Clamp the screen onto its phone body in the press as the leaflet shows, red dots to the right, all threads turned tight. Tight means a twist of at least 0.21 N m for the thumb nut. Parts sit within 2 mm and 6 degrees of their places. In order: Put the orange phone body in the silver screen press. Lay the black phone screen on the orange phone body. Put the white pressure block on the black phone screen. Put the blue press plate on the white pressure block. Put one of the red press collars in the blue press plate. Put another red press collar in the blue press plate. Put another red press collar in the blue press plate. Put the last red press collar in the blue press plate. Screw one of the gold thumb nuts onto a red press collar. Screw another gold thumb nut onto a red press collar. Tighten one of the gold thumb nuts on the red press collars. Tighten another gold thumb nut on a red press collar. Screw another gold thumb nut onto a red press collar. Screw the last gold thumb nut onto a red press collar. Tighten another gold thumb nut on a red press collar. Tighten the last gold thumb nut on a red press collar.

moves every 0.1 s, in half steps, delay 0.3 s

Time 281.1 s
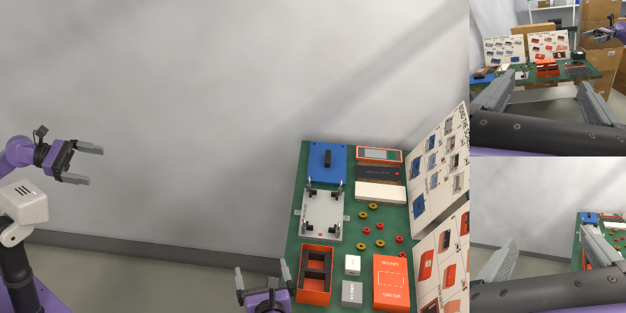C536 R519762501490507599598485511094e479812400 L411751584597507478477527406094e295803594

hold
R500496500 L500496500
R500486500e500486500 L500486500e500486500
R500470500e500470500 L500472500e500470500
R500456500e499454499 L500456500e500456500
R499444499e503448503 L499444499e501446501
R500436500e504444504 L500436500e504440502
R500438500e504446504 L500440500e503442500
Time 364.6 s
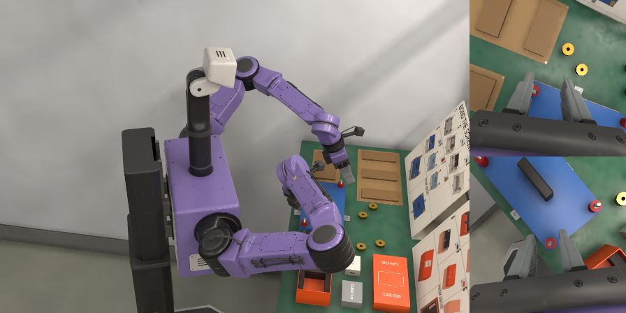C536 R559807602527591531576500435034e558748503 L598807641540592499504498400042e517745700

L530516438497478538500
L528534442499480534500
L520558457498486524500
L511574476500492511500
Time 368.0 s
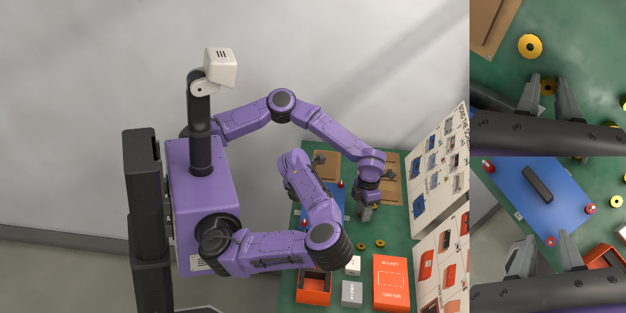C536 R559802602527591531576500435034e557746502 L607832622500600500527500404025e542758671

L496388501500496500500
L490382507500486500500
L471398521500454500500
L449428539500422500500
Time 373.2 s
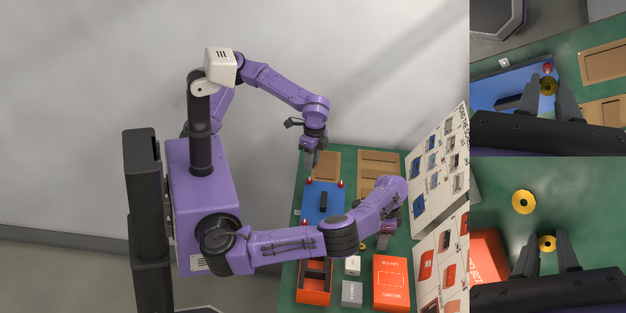C536 R615831589500600500506500600026e567759522 L567804651500600500562500579025e504744707

R494392500
R474396505500490500500
R450412511500478500500
R427444515499468501500
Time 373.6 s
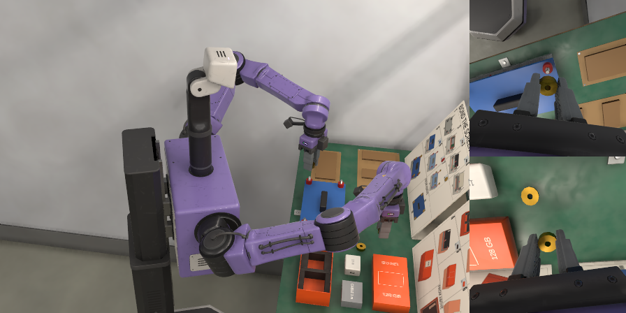C536 R615816589500600501506499600026e565753522 L567804651500600500562500579025e504743707

R411472519499462501500
R404492520499460501500
R404498520500460500500
R414500519500462500500
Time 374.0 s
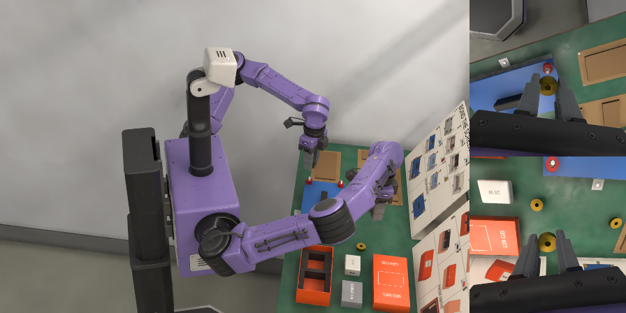C536 R606802591500600500492500600026e561744520 L567804651500600500562500579025e505744707

R426502517500468500500
R446506512499476501500
R464512508499484501500
R481510503
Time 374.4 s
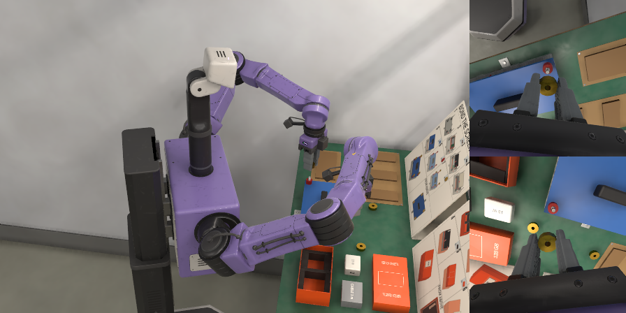C536 R590802595501600500469500595026e559741517 L567804651500600500562500579025e504744707

hold
hold
hold
R500508500501496501500 L500506500500496500500
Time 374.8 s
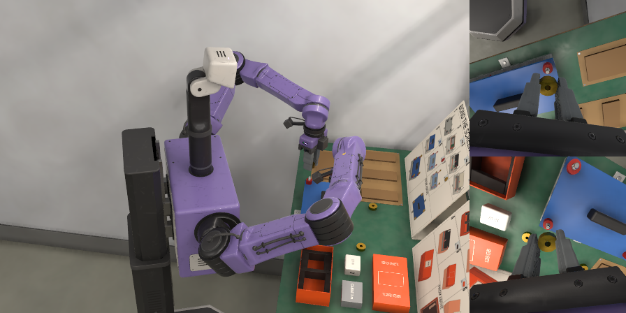C536 R583803596500600499460501592026e559741516 L567804651500600500562500579025e504744707

R500516500501490501500 L499516499500490500500
R500528500500484500500 L499528499500482500500
R500536500501478499500 L500536500500478500500e504506502
R500538500501480499500 L500536500499480499500
R499534499500484500500 L500534500499486499500
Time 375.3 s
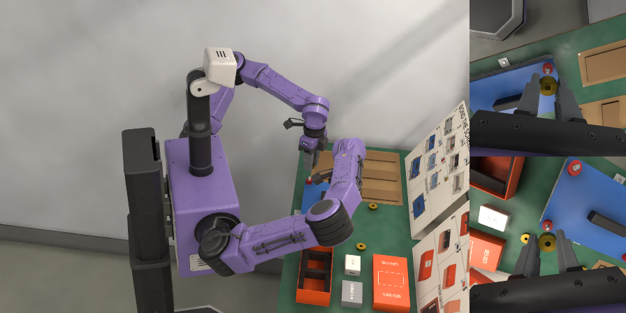C536 R583805596500600500458500591026e559742516 L567805651500600500560500580025e505744708

R500526500 L499526499500492500500
R500522500 L500522500500496500500
R500520500 L500520500
R500518500 L500520500
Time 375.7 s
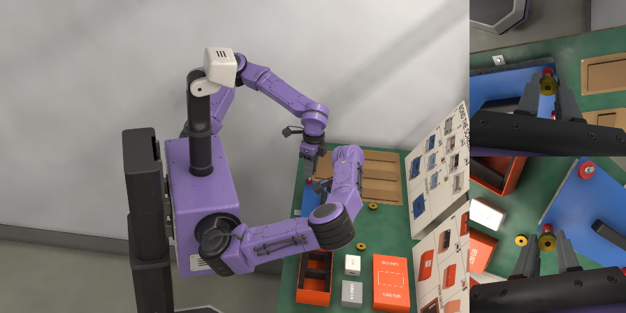C536 R583811596500600500447500585026e560744516 L567811651500600500550500587025e505745708

R499512499
R499506499
hold
hold
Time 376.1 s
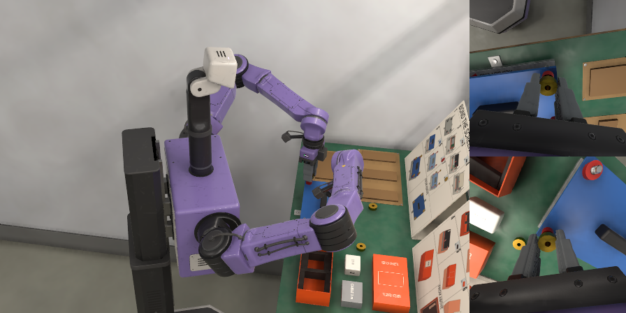C536 R583815596500600500446500584026e561746516 L567815651500600500548500588025e506747708

R500502500500534500500 L500502500500536500500
R500502500500570500500 L500502500500572500500
R500502500500602500500 L500502500500606500500
R500502500500616500500 L500502500500620500500
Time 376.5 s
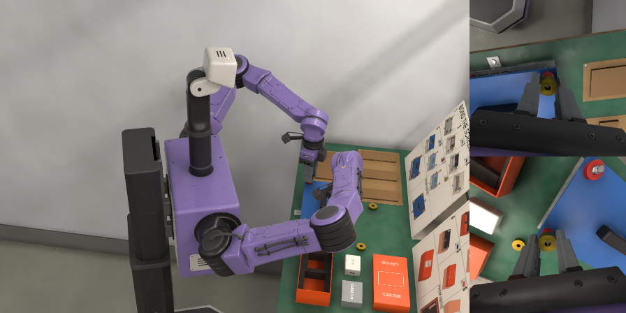C536 R583816596500600500447500585026e561746516 L567816651500600500549500587025e506747708

R500502500500622500500 L500502500500628500500
R500502500501624501500 L500502500500630500500
R500502500501626501500 L500502500500630500500
R500502500500626500500 L500502500500630500500
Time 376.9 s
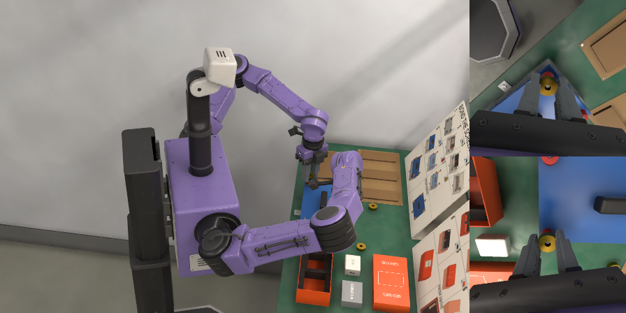C536 R583816596500600500506500600025e561746516 L567816651500600500591500541025e506746708

R501502501500626500500 L500502500500630500500
R501502501500626500500 L500502500500630500500
R501502501500626500500e506514497 L501502501500632500500
R501502501500626500500 L501502501499632499500
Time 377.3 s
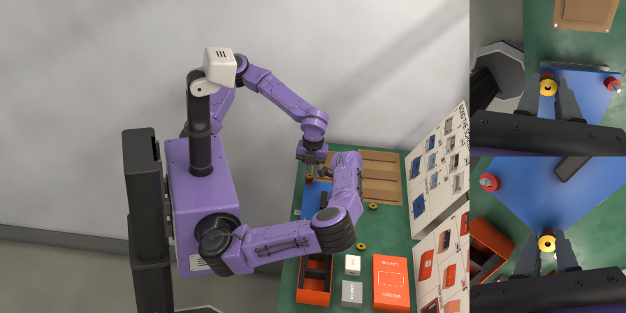C536 R583816596500600500574500567025e562747516 L567816651500600500593500463025e506746708

R501502501500626500500 L501502501499630499500
R501502501500626500500 L500502500499630499500
R501502501500626500500 L500502500500630500500
R501502501500626500500 L501502499500630500500
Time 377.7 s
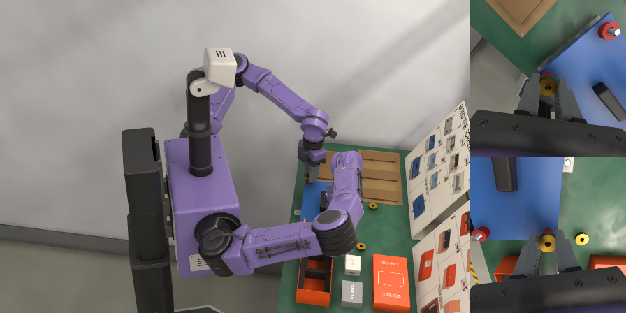C536 R583816596500600500600500495025e562749516 L567816651500600500536500407025e506745707

R501502499500626500500 L501502499499630499500
R501502499500626500500 L501502499499630499500
R501502499500626500500 L501502499499630499500
R501502499500626500500 L501502499500630500500
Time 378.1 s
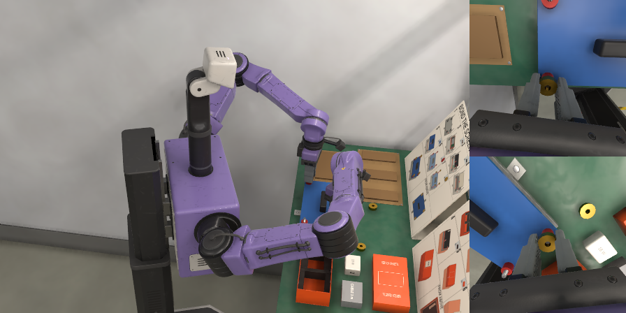C536 R583816596500600500567500426025e563750515 L567816651500600500458500409025e506744707

R500502500500626500500 L500502500500630500500
R500502500500626500500 L500502500500630500500
R500502500500626500500 L500502500500630500500
R501502499500626500500 L500502500500630500500
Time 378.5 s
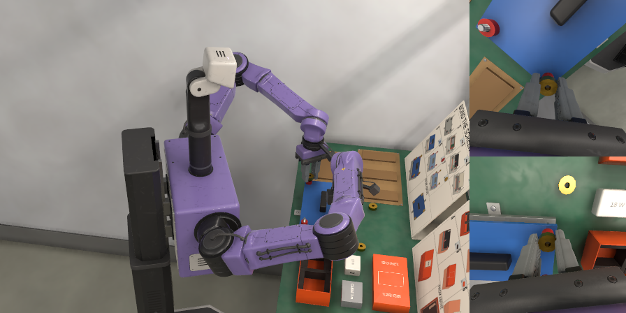C536 R583816596500600500496500400025e563751515 L567816651500600500405500468025e506744707

R501502499500626500500 L500502500500630500500
R500502500500626500500 L500502500500630500500
R500502500500626500500 L500502500500630500500
R500502500500626500500 L500502500500628500500
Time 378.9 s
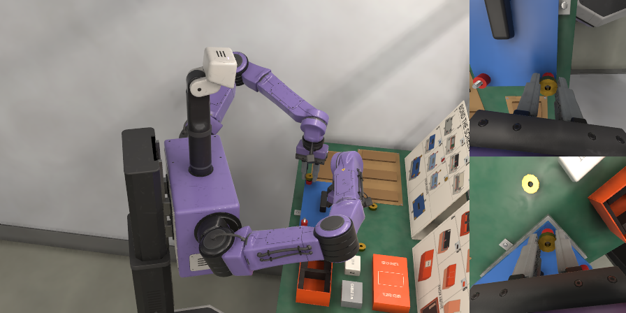C536 R583816596500600500427500432025e564753515 L567816651500600500411500546025e506744707

R500502500500618500500 L500502500500620500500
R500502500500602500500 L499502499500606500500
R500502500500568500500 L499502499500570500500
L499502499500534500500
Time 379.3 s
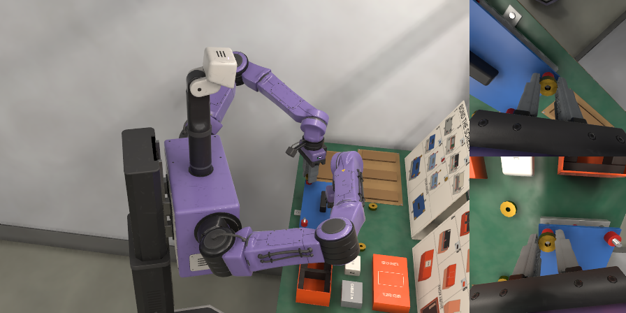C536 R583816596500600500400500504025e564755514 L567816651500600500471500596025e506743707

hold
hold
hold
R500502500500500500513 L499502499500500500513
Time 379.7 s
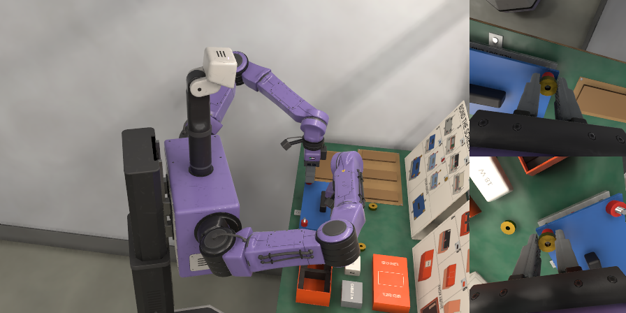C536 R583816596500600500409500541025e565756514 L567816651500600500510500599025e506743706

hold
hold
L500500500
R500500500500480500500 L500500500499480499500
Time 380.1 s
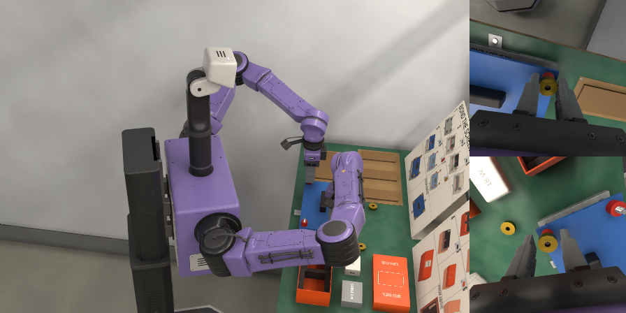C536 R583816596500600500409500542038e565756514 L567816651500600500511500599038e506743706

R500500500500446500500 L500500500500446500500
R500500500500410500500 L500500500500410500500
R500498500501386499500 L500500500500386500500
R499500499500374500500 L500500500500376500500
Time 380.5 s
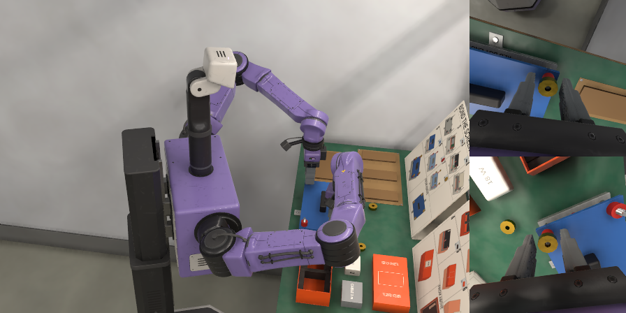C536 R583816596500600500407500535038e565756514 L567816651500600500504500600038e506743707

R500498500500370500500 L500498500500372500500
R500500500500370500500 L500498500500370500500
R500500500500370500500 L500500500500368500500
R500500500501370499500 L500500500499368499500
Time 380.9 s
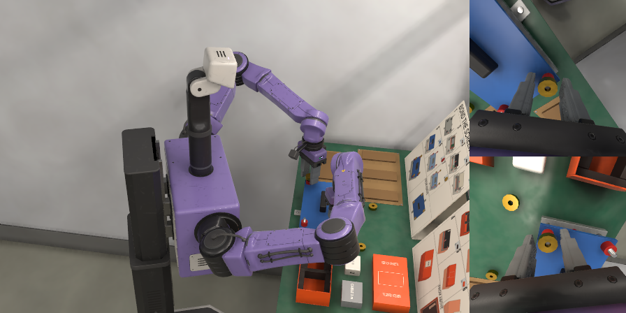C536 R583816596500600500406500467038e564754514 L566816651500600500440500580038e506743707

R500498500501368499500 L500500500499368499500
R500500500500370500500 L500500500500370500500
R500500500500370500500 L500500500500370500500
R500500500500370500500 L500500500500370500500
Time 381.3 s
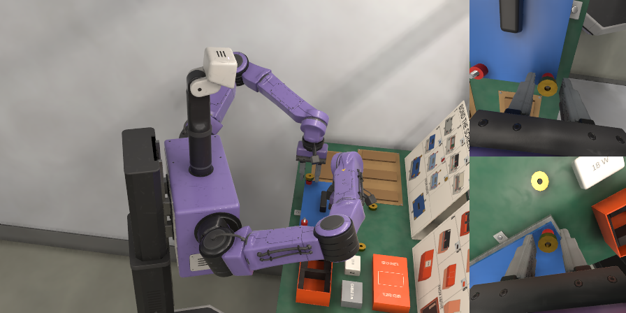C536 R583816596500600500459500409038e564752515 L567816651500600500401500511038e506744707

R500498500500368500500 L500500500500370500500
R499498499501368499500 L499498499500368500500
R500500500501368499500 L500498500500368500500
R500500500500370500500 L500500500500368500500
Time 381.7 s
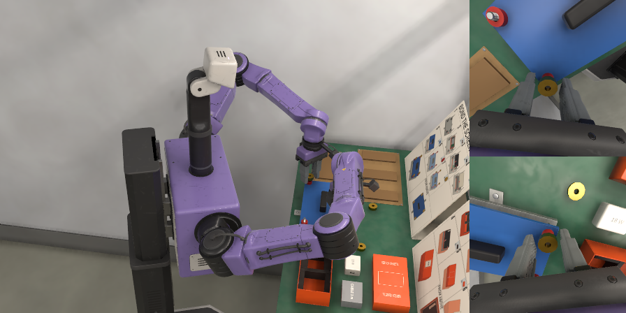C536 R583816596500600500537500407038e563751515 L567816651500600500424500435038e506744707

R500500500500370500500 L500500500500370500500
R500500500500370500500 L500500500500370500500
R500500500501368499500 L500500500500370500500
R500500500500368500500 L500500500500368500500
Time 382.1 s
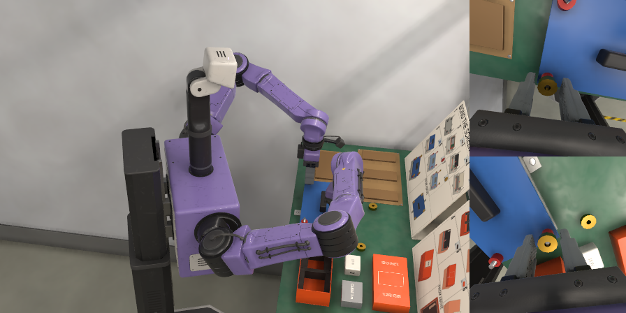C536 R583816596500600500593500464038e563749515 L567816651500600500495500400038e506745707

R500498500500370500500 L500500500500368500500
R500498500500374500500 L500500500500374500500
R500500500500384500500 L500500500500384500500
R499500499500410500500 L499498499500412500500
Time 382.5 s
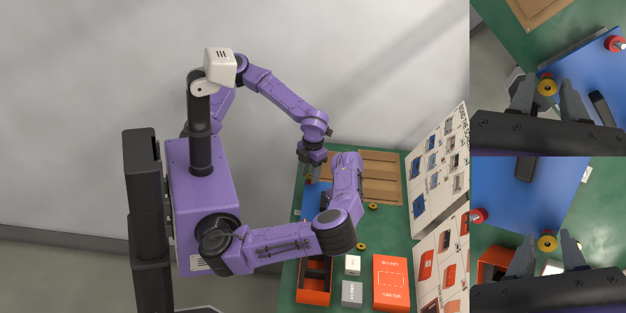C536 R583816596500600500590500543038e562748515 L567816651500600500569500428038e506745708

R500500500500450500500 L499498499500450500500
R500500500500480500500 L500500500500480500500
L500500500
hold
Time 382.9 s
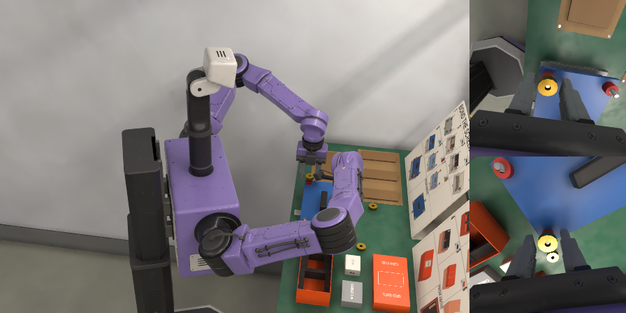C536 R583816596500600500545500589038e562747516 L567816651500600500599500485038e506746708

hold
R500500500500502500462 L500500500500502500462
hold
L500500500500500500500
hold
